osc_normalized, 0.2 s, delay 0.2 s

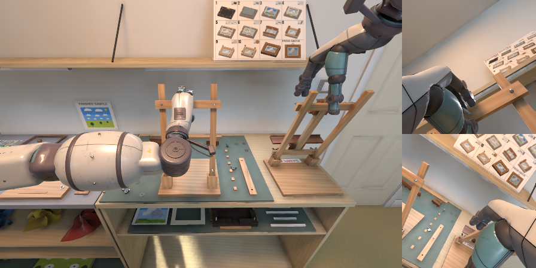R 639 -306 1310, 0 0 -100, 100 0 0, 119, tips 21 -14 152, 30 130 154, 6 130 155. L 795 52 1237, 97 1 -24, -24 -4 -97, 25, tips 21 -33 153, 34 -78 155, 9 -79 154. Base. Head 0 30. Camera 217 0 1443, 87 0 -50, 0 -100 0

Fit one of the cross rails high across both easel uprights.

[0.000, 0.000, 0.000, 0.000, 0.000, 0.000, -1.00, 0.000, 0.000, 0.000, 0.000, 0.000, 0.000, 0.000, 0.000, 0.000, -0.049, 0.000, 0.016, 0.000, 0.000, 0.000, 0.50, -0.001, 0.022, -0.001, 0.001, -0.025, 0.001, 0.000, -0.021, 0.001, 0.000, 0.000, 0.000, 0.000, 0.000]
